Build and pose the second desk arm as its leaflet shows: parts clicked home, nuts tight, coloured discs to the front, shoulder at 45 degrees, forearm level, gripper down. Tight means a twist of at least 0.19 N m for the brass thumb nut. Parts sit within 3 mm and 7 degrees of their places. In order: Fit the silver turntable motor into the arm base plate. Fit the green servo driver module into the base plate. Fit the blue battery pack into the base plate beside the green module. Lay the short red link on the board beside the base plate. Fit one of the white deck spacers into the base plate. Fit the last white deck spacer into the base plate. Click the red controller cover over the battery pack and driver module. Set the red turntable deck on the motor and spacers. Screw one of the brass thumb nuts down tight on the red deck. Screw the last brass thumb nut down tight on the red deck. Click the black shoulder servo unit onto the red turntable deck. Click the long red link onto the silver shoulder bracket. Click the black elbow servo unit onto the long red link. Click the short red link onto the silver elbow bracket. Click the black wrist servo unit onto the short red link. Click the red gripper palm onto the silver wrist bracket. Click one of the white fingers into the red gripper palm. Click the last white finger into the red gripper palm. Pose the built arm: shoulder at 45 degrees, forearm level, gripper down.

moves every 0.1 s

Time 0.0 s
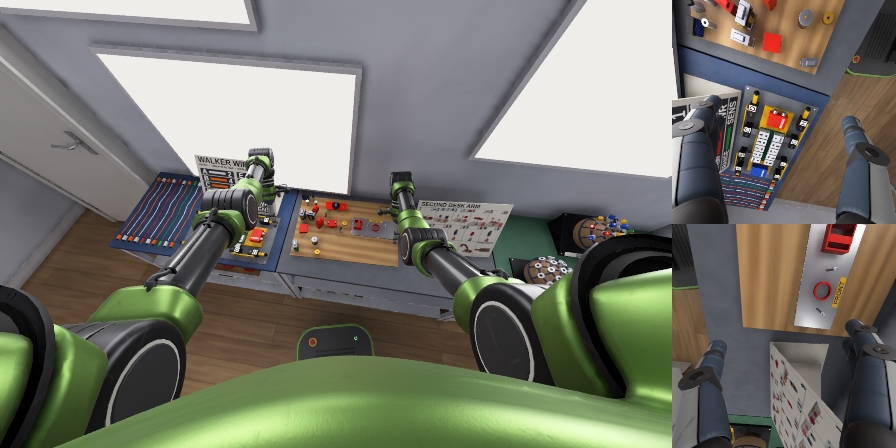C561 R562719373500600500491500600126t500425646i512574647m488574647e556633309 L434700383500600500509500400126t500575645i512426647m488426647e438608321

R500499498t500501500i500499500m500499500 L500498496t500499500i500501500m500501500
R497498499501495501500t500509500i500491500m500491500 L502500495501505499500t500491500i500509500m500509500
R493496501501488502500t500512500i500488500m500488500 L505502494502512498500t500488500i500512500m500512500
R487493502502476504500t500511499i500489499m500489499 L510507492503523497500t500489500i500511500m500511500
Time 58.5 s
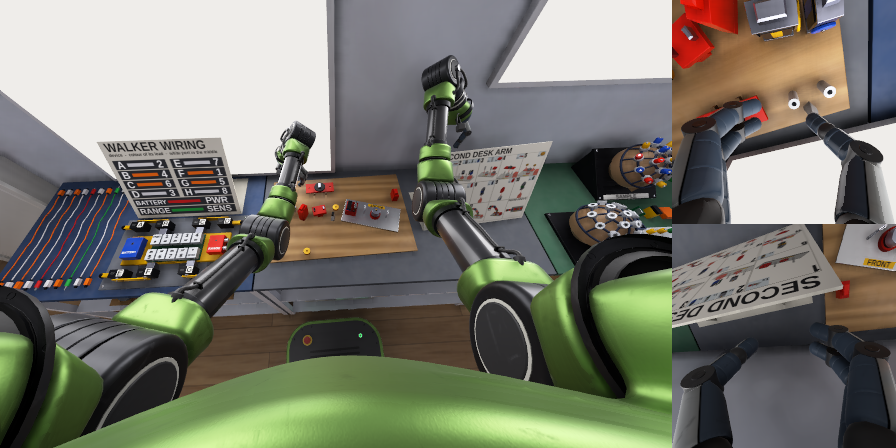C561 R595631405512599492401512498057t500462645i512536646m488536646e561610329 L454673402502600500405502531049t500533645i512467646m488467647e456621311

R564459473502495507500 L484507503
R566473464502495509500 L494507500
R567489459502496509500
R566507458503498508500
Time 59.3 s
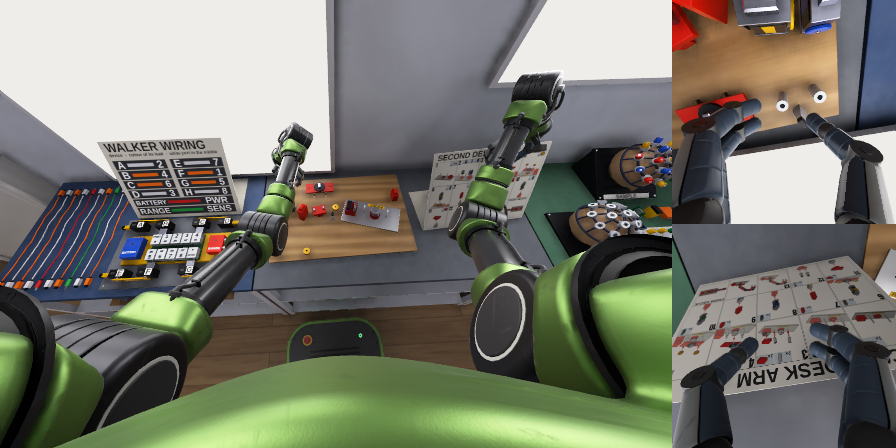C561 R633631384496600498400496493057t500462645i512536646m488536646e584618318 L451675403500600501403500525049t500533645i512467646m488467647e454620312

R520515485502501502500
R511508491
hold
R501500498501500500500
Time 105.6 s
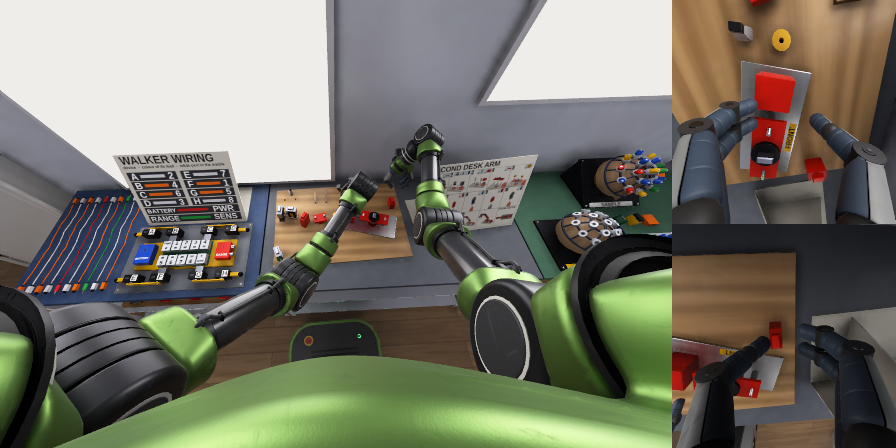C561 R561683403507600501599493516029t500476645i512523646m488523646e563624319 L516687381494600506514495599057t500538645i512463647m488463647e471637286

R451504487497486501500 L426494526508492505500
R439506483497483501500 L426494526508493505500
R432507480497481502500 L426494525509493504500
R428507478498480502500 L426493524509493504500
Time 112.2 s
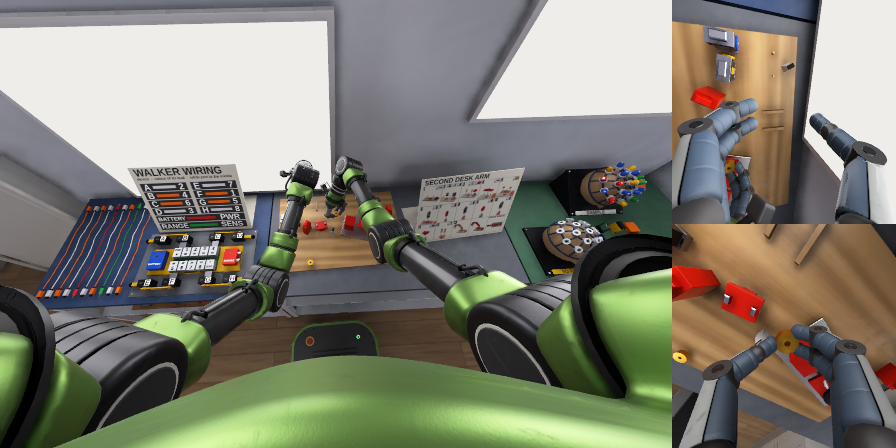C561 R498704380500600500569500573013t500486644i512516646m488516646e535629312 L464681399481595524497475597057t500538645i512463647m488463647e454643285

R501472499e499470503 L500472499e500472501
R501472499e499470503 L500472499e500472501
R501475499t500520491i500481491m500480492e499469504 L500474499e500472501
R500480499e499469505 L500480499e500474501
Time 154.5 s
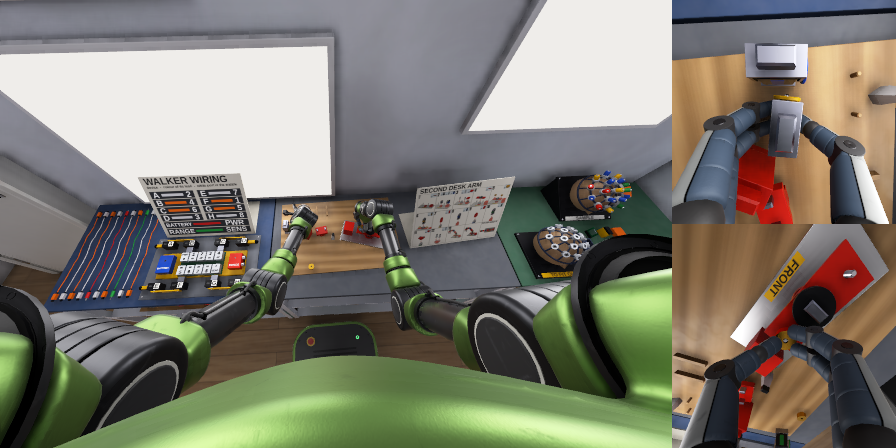C561 R527720375499600501555501416007t500489642i512512646m488514646e550650275 L452732380466594503510500600013t500515645i512485646m488485646e453643283

R499502498500503499500
hold
hold
hold
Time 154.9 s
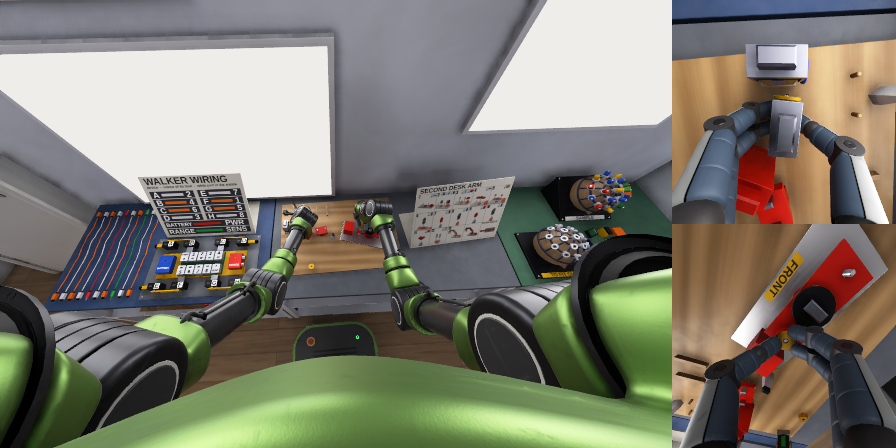C561 R527720375500600501554501416007t500489642i512513646m488514646e550650275 L452732380466594503510500600013t500515645i512485646m488485646e453643283

R500500498500501500500t500518491i500485493m500482492 L500494499
R500499499500500500500t500507497i500495497m500492496 L500487500500499498500
Rt500491502i500507500m500505500 L501476500499490489500
R500498499t500485503i500512501m500511501 L501467501499478478500
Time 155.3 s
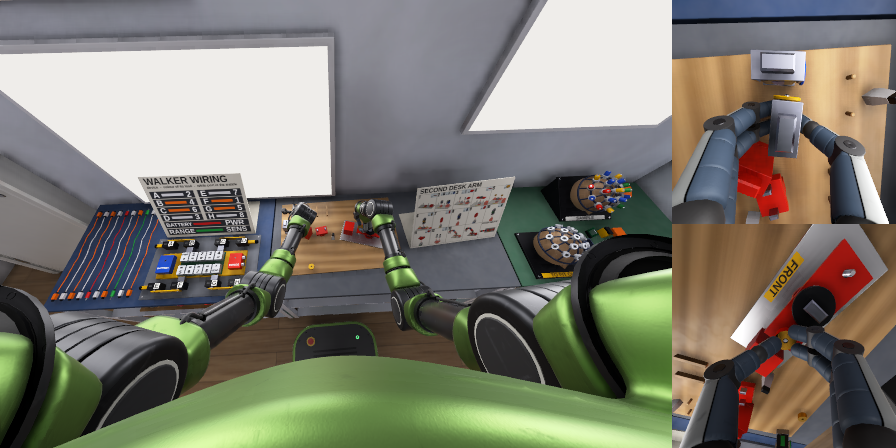C561 R527720375499600501554501416011t500487643i512515645m488516645e550650275 L453727380471596501504500600013t500515645i512485646m488485646e452644282

R500493499t500483503i500514501m500512501 L496462501498466467500
R499488499501498499500t500489502i500508501m500508501 L490461501497458458500
R496488497502486494500t500497500m500503500 L482464501497453453500
R492492495503471488500 L475468501497451451500
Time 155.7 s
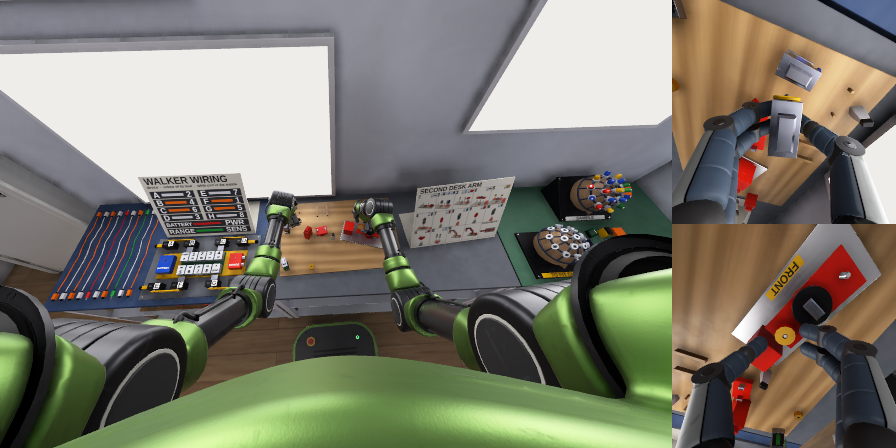C561 R527717374503600502560500420035t500473645i512525647m488525647e550650274 L451716380518598497461510591013t500515645i512485646m488485646e446645280

R486497492504456483500t500501500 L470471500498450451500
R481499490505446479500 L468472499498451452500
R476501487505440478500 L471475498499456458500
R473502485505437478500 L475478498499462465500
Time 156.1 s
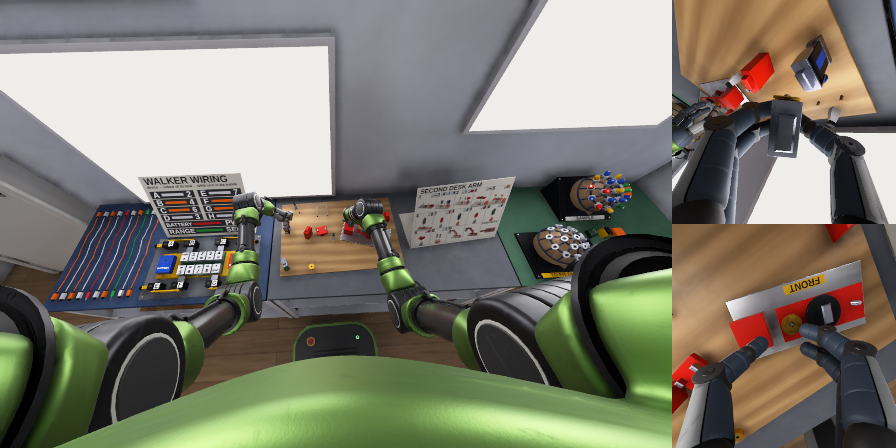C561 R522717371521597515593484467034t500474645i512525647m488525647e548650274 L442707380561577517432540561013t500515645i512485646m488485646e438646276

R472503483504436478500 L482484497499472474500
R471504481504435479500 L488488498499481482500
R471505480503435479500 L493493499499489490500
R470506479502435480500 L497496499
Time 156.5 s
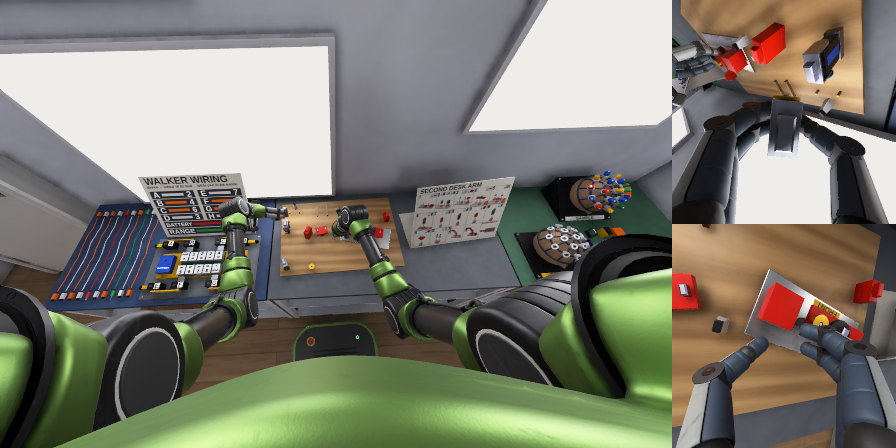C560 R512718366526589537586461533034t500474645i512525647m488525647e546650272 L439704381570564531430555546013t500515645i512485646m488485646e435648272

R470506478501435480500
R470507476500435481500
R471506475499435481500
R471506475499435482500
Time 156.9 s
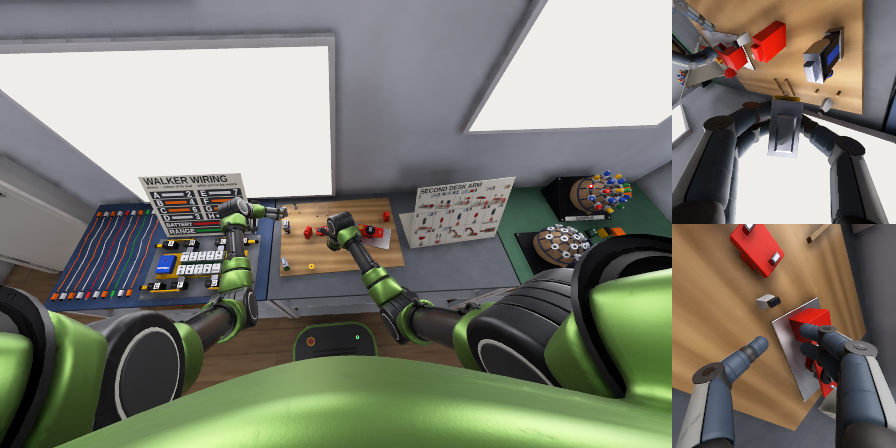C561 R503721359511584552532447578034t500474645i512525647m488525647e544651270 L438703380570563532430556545013t500515645i512485646m488485646e435648272

R471505475498435482500
R471505475497435482500
R471504474496435482500
R472503474495436482500
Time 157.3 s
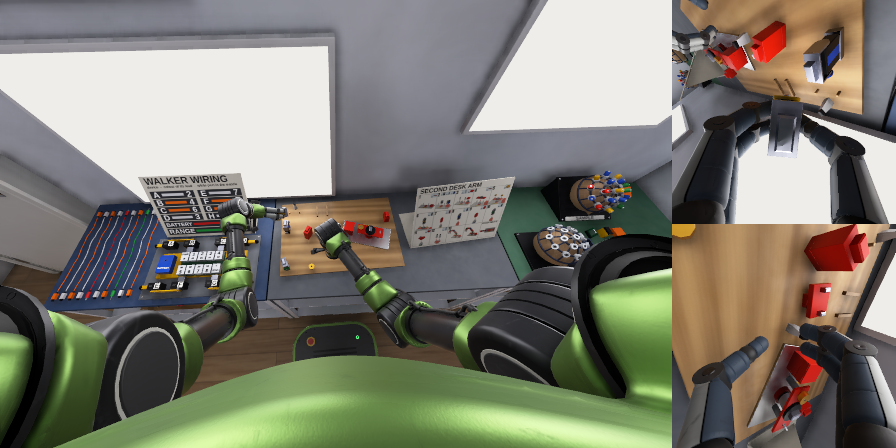C560 R493722352490586551462450578034t500474645i512525647m488525647e542651268 L438703380570564532430555545013t500515645i512485646m488485646e435648272

R473502474495436481500
R473502475494436481500
R473501475494436481500
R474500475493437481500
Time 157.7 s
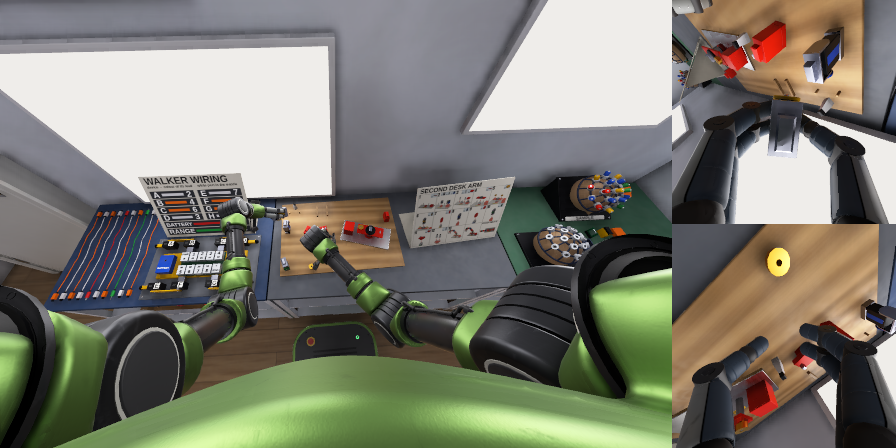C560 R483723343478592533411467532034t500474645i512525647m488525647e539650268 L438703380570564532430555545013t500515645i512485646m488485646e435648272

R475499475493437480500
R476498476492437480500
R478498478492437479500
R480497481492438479500
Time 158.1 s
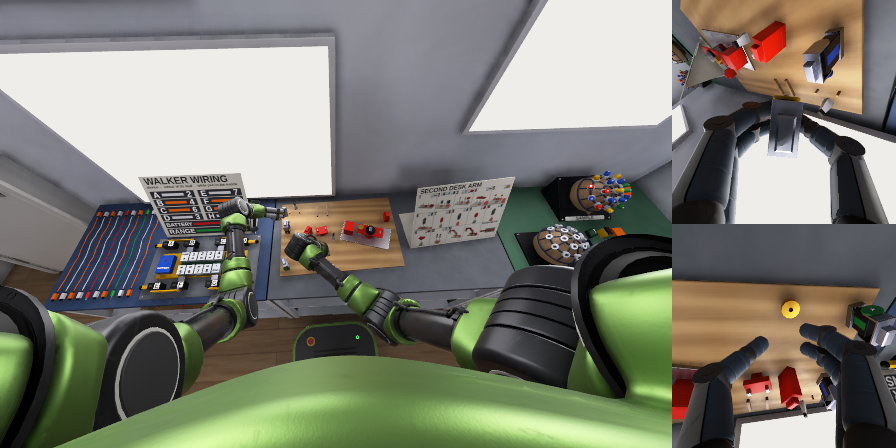C560 R475723336484598511406489467034t500474645i512525647m488525647e533649269 L438703380570564532430555545013t500515645i512485646m488485646e435648272

R485498485493446481500
R490500490494457484500
R495504494496473489500
R499508496
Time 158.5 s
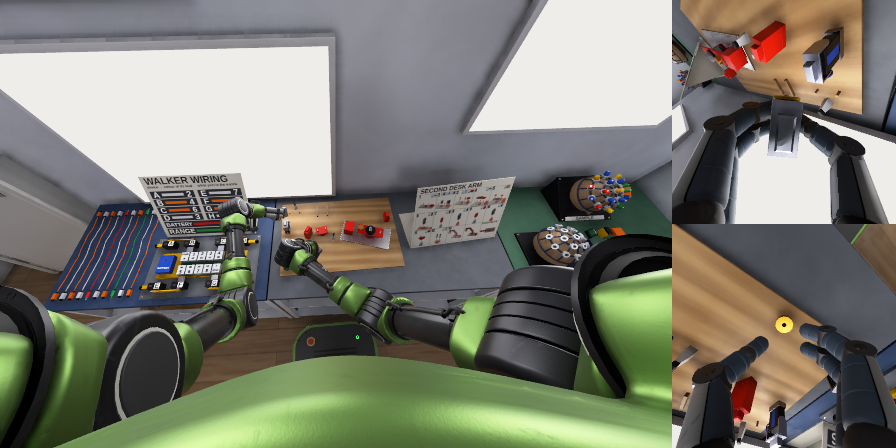C560 R472724332499600500429500429034t500474645i512525647m488525647e529648270 L439703380570564532430555545013t500515645i512485646m488485646e435648272

R500507498
R501504499500498500500
hold
hold
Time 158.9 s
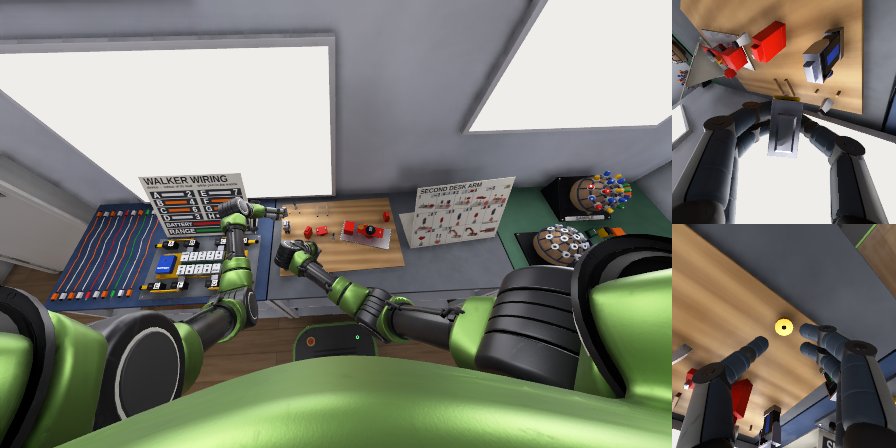C560 R472725332500600500432500427034t500474645i512525647m488525647e528647270 L438703380570564532430555545013t500515645i512485646m488485646e435648272

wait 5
L502499499
hold
hold
hold
R502504499
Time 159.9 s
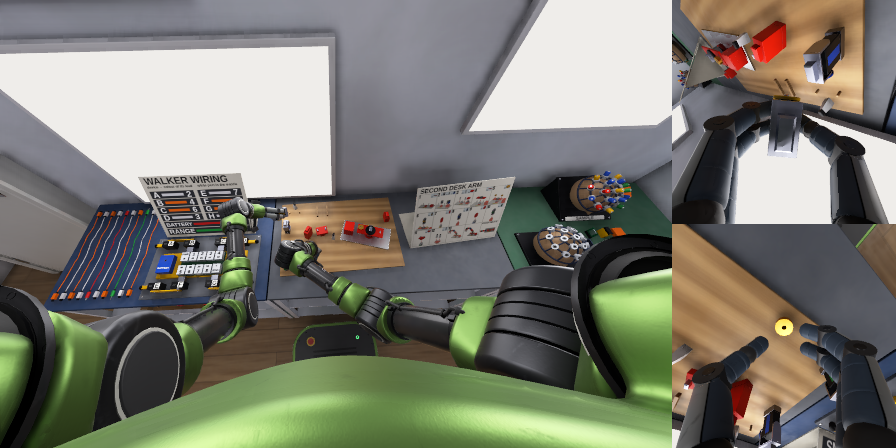C560 R472725332500600500432500427034t500474645i512525647m488525647e528647270 L439704380570564532430555545013t500515645i512485646m488485646e435648272

R502510499
R502517500
R502522500501501500500
R502522500
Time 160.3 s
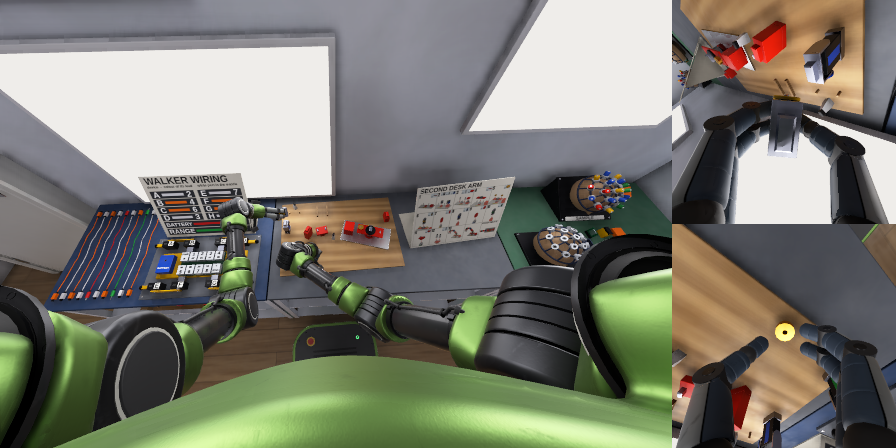C560 R473730332500600500431500427034t500474645i512525647m488525647e527647271 L439704380570564532430555545013t500515645i512485646m488485646e435648272

R501519499
R500513499
R501508499
R501504499
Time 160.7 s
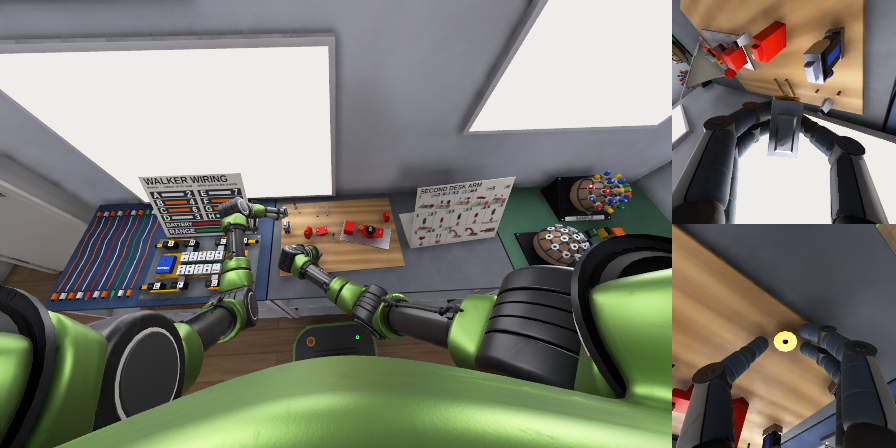C560 R473735332500600501431500428034t500474645i512525647m488525647e525646272 L439704380570564532430555545013t500515645i512485646m488485646e436648272

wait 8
R502500499
hold
hold
hold
Rt500505500i500495500m500495500
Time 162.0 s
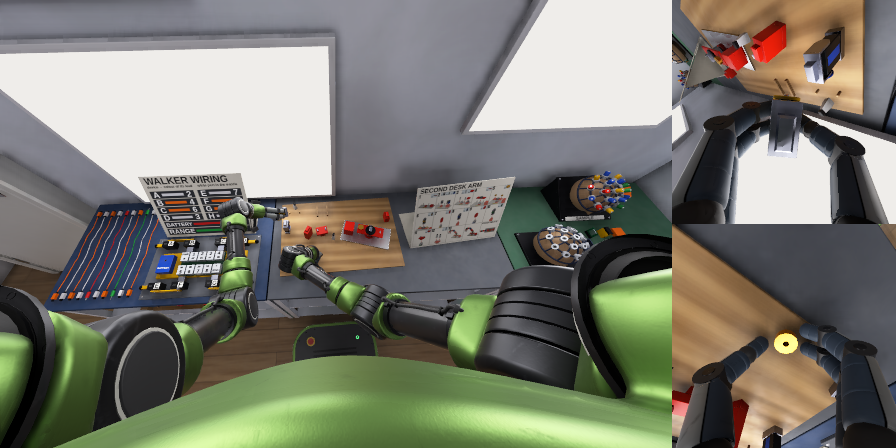C560 R473736332500600501431500428034t500474645i512525647m488525647e525646272 L439704380570564532430555545013t500515645i512485646m488485646e435648272

hold
Rt500505500i500495500m500495500
Rt500505500i500495500m500495500
Rt500505500i500495500m500495500
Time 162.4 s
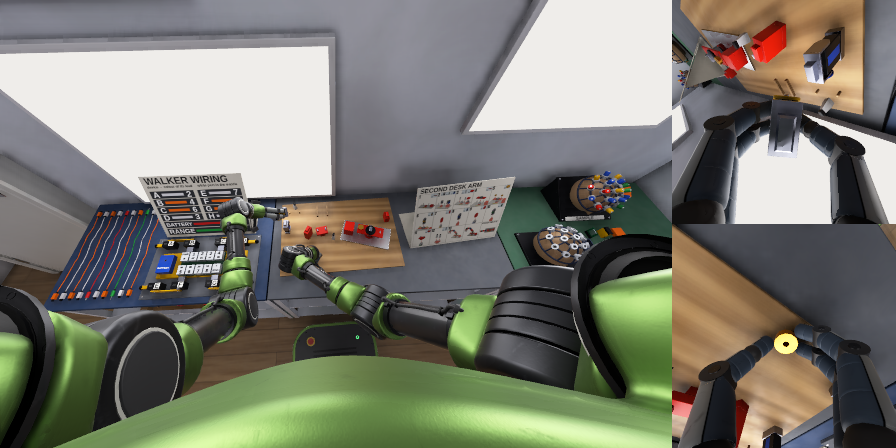C560 R473736332500600501431500428021t500481645i512519647m488519647e525646272 L439704380570564532430555545013t500515645i512485646m488485646e435648272

Rt500505500i500495500m500495500
Rt500502500i500495500m500495500
Rt500506498i500496499m500495499
Rt500519491i500486494m500486494
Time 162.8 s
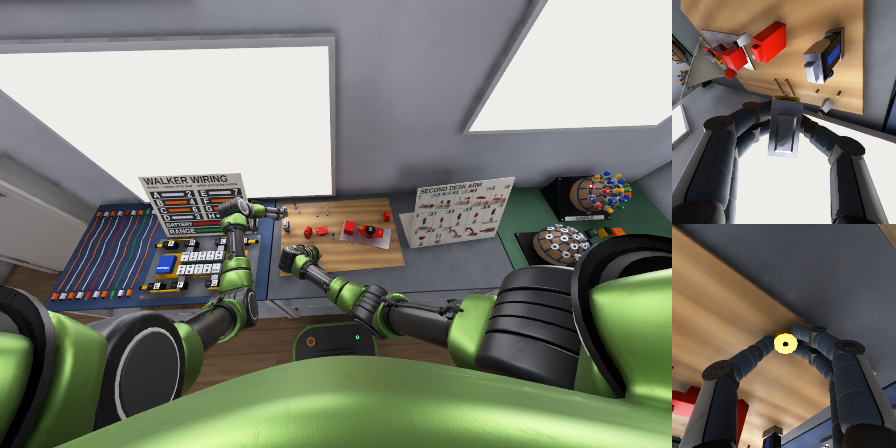C560 R473736332500600501431500428016t500483646i512516647m488517647e525646272 L439704380570564532430555545013t500515645i512485646m488485646e435648272

Rt500530483i500478489m500477489
Rt500531481i500475488m500474487
Rt500530483i500475488m500474487 Lt500470483i500526487m500526487
Rt500528484m500473487
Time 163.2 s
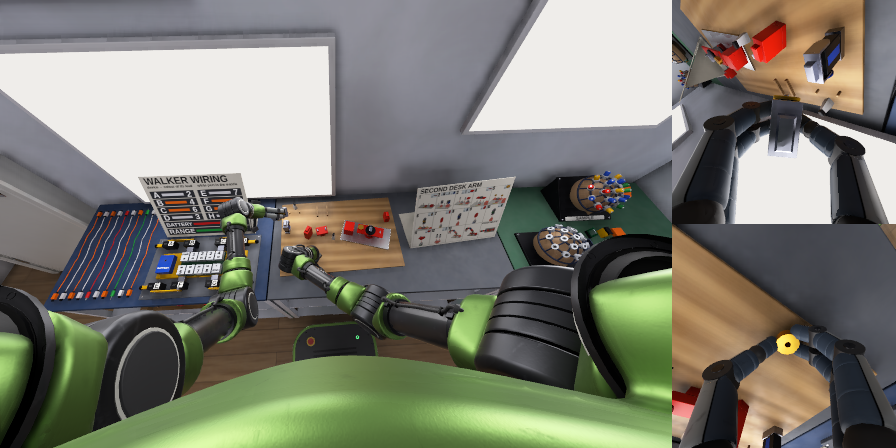C560 R473736332500600501431500428013t500486643i512515646m488516647e525646272 L439703380570564532430555545013t500515645i512485646m488485646e435648272

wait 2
R501494499
R503489501499499500500
R514484507495495502500
R527483516490491503500
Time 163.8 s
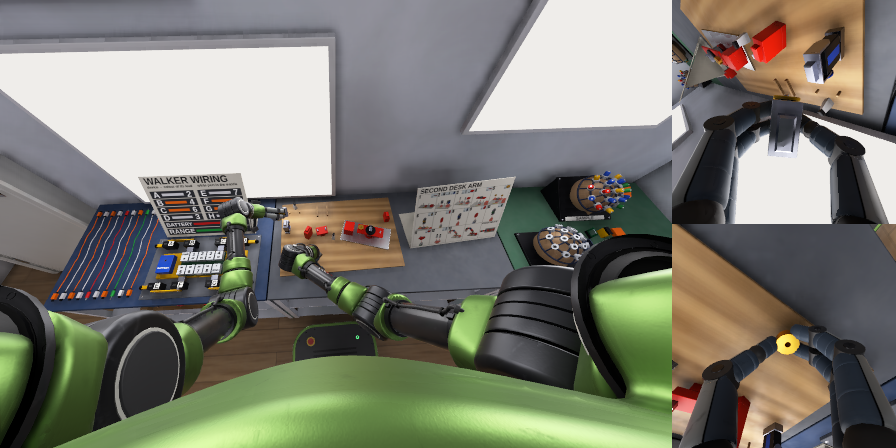C560 R474733333500600499432499427013t500486643i512515646m488516647e527647272 L439704380570564532430555545013t500515645i512485646m488485646e436648272

R543483524488488504500
R556484530489486504500
R564484533492486504500
R568483533494486503500
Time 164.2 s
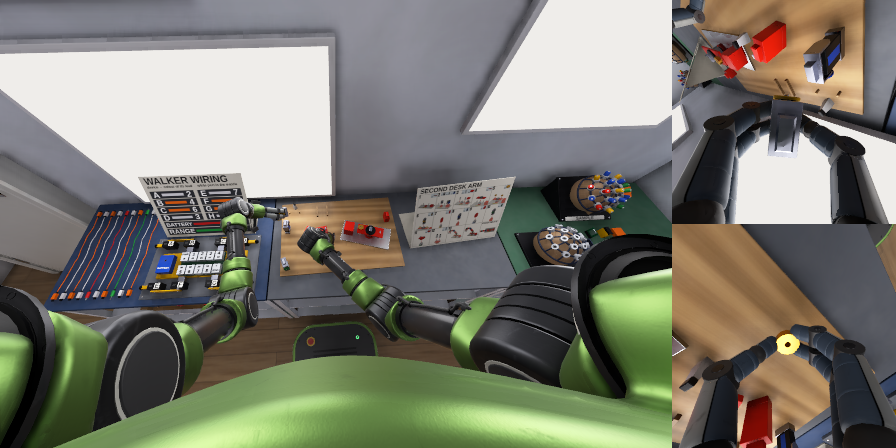C561 R489728341496599486443486419013t500486643i512515646m488516647e536649272 L439704380570564532430555545013t500515645i512485646m488485646e435648272

R569482531497487502500
R570481530499487502500
R570480528501487501500
R570479528503487501500
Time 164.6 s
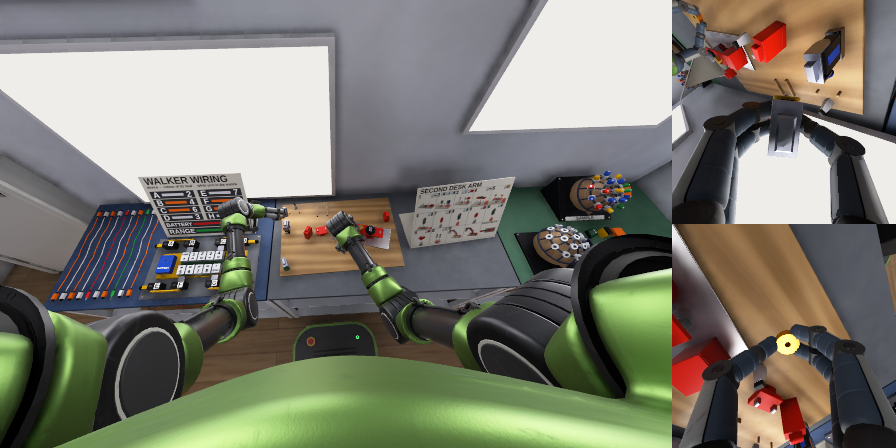C561 R511722352496598482456482412013t500486643i512515646m488516647e545651270 L439703380570564532430555545013t500515645i512485646m488485646e435648272

R570479528504487500500
R570480529506487500500
R569483530507486499500t500527485i500474487m500472486
R567488530507485499500
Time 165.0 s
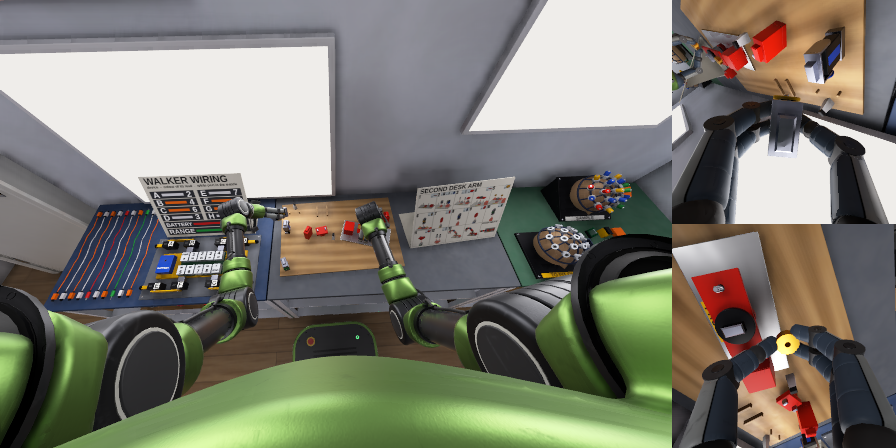C561 R533716362497599487470486406013t500486643i512515646m488516646e550651268 L439703380570564532430555545013t500515645i512485646m488485646e435648272

R556494527507485499500
R543501522506487500500
R526507513505491500500
R513509506503495500500
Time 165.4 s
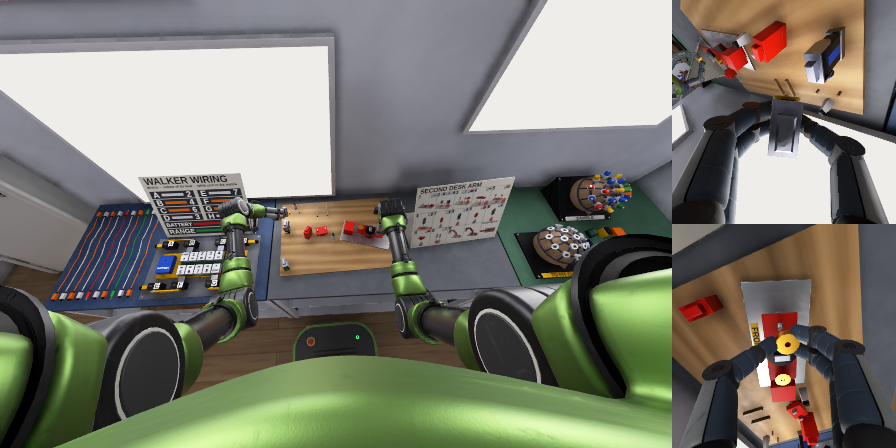C561 R549716370499600493484493402013t500486643i512515646m488516646e552651270 L439703380570564532430555545013t500515645i512485646m488485646e435648272

R504508501
hold
hold
hold
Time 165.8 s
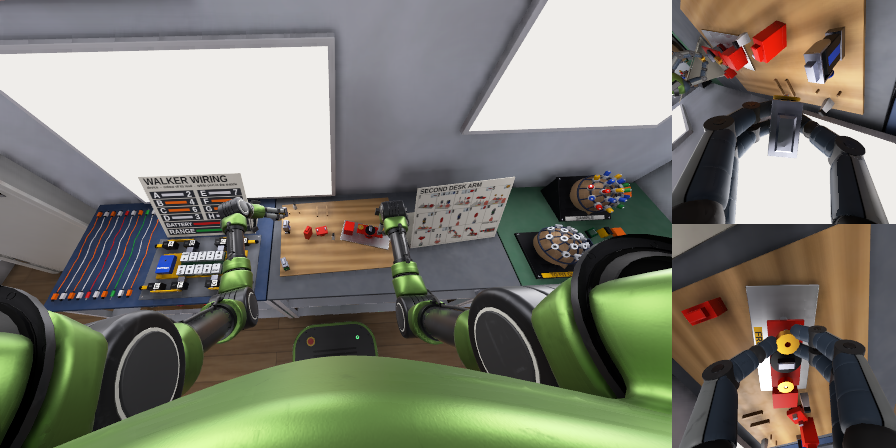C561 R550718370499600494486494401013t500486643i512515646m488516646e553651270 L439703380570564532430555545013t500515645i512485646m488485646e435648272

hold
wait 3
Rt500527486m500472485
R500499499
hold
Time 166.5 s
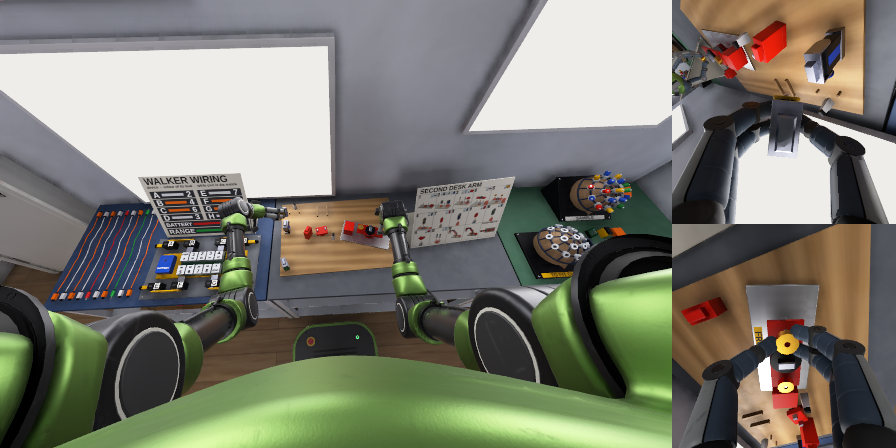C561 R550718370499600494486494401013t500486644i512515646m488516646e553651270 L439703380570564532430555545013t500515645i512485646m488485646e435648272

hold
R500499499499500501500
R499499500
R500501500
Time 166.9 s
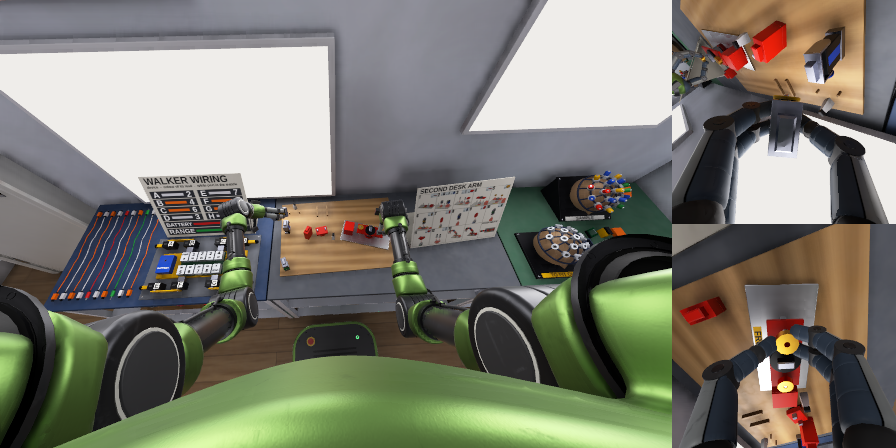C561 R549718370498600493486493401013t500486644i512515646m488516646e553651271 L439703380570564532430555545013t500515645i512485646m488485646e435648272

R500502500
R500504499
R500504499
R500504499
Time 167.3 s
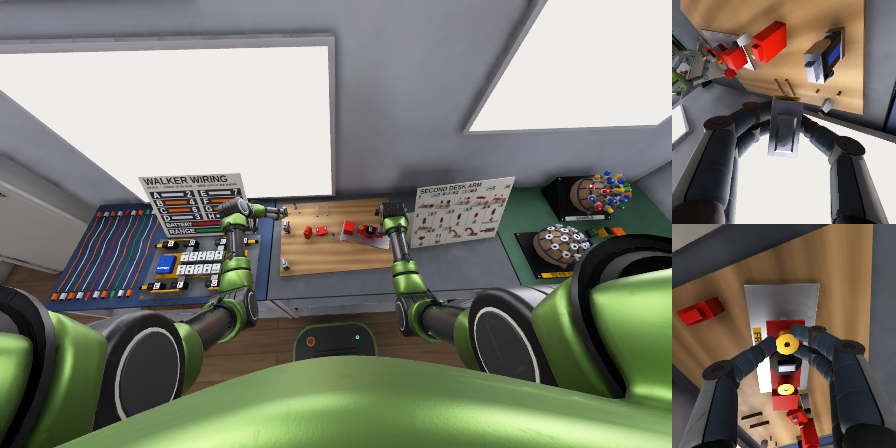C561 R549720370498600493486493401013t500486644i512515646m488516646e553651271 L439703380570564532430555545013t500515645i512485646m488485646e435648272

R500503499
hold
hold
hold
R500502499
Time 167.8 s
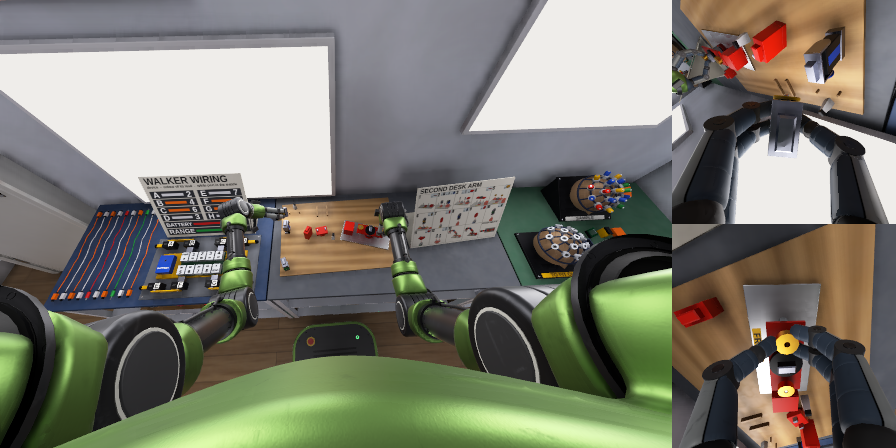C561 R549720370498600493486493401013t500486644i512515646m488516646e553651271 L439703380570564532430555545013t500515645i512485646m488485646e435648272

R500505499
hold
R500503500500502500500
R500500500500511500500
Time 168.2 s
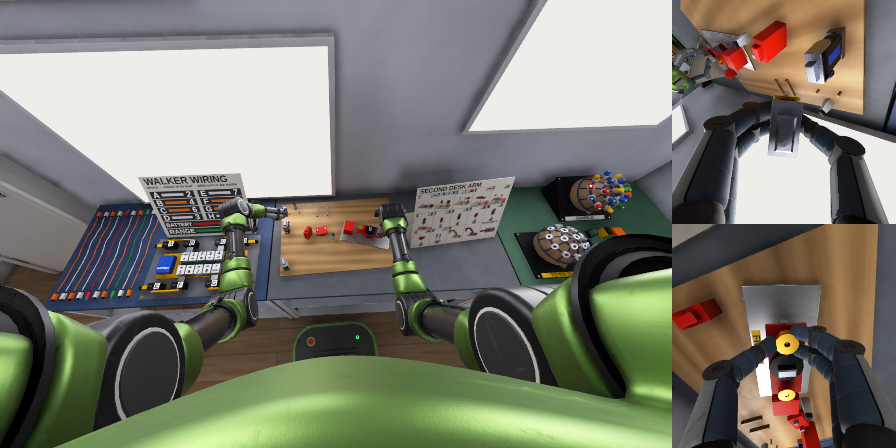C560 R549722370498600493485493401013t500486644i512515646m488515646e552651271 L439703380570564532430555545013t500515645i512485646m488485646e435648272

R500500499500523500500
R501500498500539500500
R501500498500553500500
R501500498500563500500
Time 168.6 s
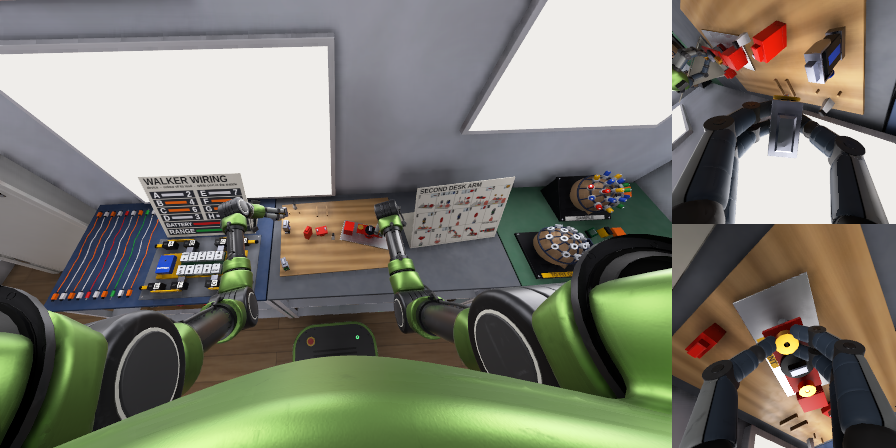C561 R550722370495600494445492417013t500485644i512515646m488515646e552650273 L439703380570564532430555545013t500515645i512485646m488485646e435648272

R501500497500568500500
R501500497500569499500
R500500497500570499500
R500500497499570499500
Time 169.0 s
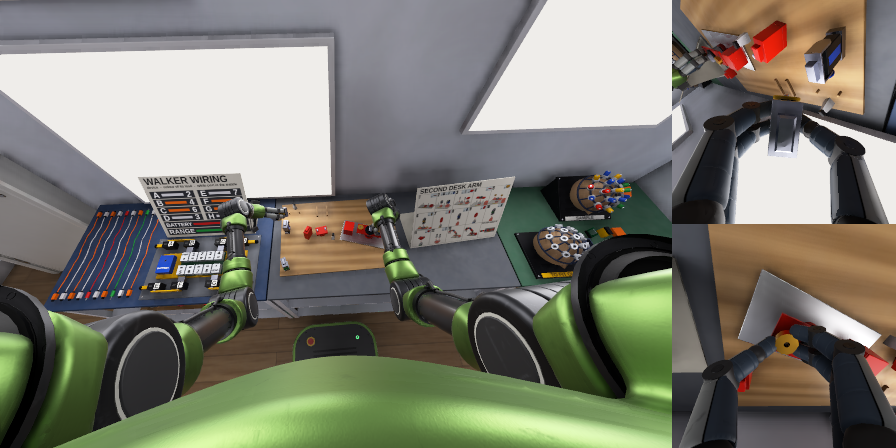C560 R550722370491600499403491477013t500485644i512515646m488515646e549648281 L439703380570564532430555545013t500515645i512485646m488485646e435648272

R500500497499570499500
R499500497499569499500
R499500497499567499500
R499500497499558500500
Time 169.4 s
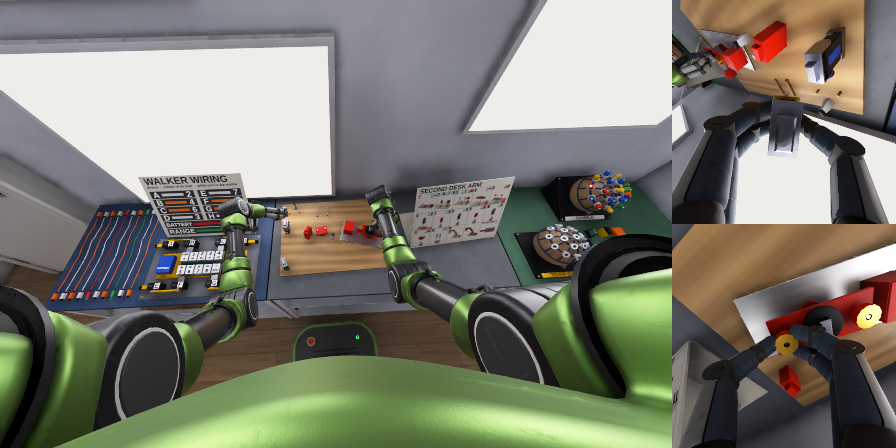C560 R550722369493600505414492550013t500485644i512515646m488515646e549644291 L439703380570564532430555545013t500515645i512485646m488485646e435648272

R499500498499547500500
R499500498499530500500
R499500499499516500500
hold
